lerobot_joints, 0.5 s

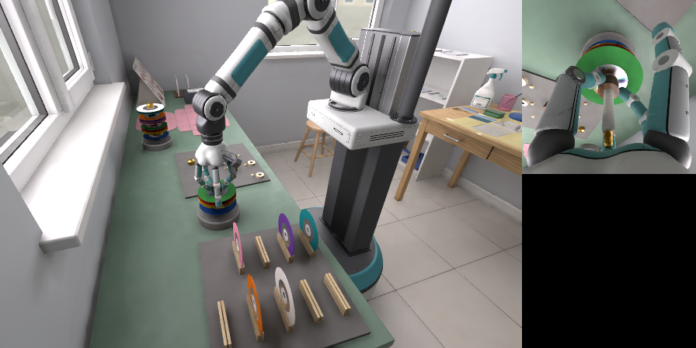R joints -18 40 91 -1 49 44, 621 183 132, 0 -1 -100, 90 -43 1, 29, tips 0 -23 146, 90 -29 145, 13 17 146, -14 18 146, -89 -29 145. Torso joints 650. Base. Camera 720 864 606, -29 -79 -54, -94 33 2
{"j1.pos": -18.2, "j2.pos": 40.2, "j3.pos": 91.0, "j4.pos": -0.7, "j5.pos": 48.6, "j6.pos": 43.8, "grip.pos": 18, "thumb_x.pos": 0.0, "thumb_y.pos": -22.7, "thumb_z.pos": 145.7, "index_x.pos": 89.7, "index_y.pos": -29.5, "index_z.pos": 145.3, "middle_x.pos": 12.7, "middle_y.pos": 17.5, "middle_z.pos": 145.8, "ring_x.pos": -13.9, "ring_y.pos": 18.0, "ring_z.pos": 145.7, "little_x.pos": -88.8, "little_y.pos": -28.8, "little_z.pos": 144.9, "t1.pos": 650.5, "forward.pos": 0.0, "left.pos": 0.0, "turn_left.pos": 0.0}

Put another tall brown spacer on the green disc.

{"j1.pos": -18.2, "j2.pos": 40.2, "j3.pos": 91.0, "j4.pos": -0.7, "j5.pos": 48.6, "j6.pos": 43.8, "grip.pos": 20, "thumb_x.pos": 0.0, "thumb_y.pos": -23.6, "thumb_z.pos": 145.5, "index_x.pos": 90.4, "index_y.pos": -28.9, "index_z.pos": 144.9, "middle_x.pos": 12.7, "middle_y.pos": 18.4, "middle_z.pos": 145.7, "ring_x.pos": -13.8, "ring_y.pos": 19.0, "ring_z.pos": 145.7, "little_x.pos": -89.3, "little_y.pos": -29.2, "little_z.pos": 144.7, "t1.pos": 650.5, "forward.pos": 0.0, "left.pos": 0.1, "turn_left.pos": 0.0}
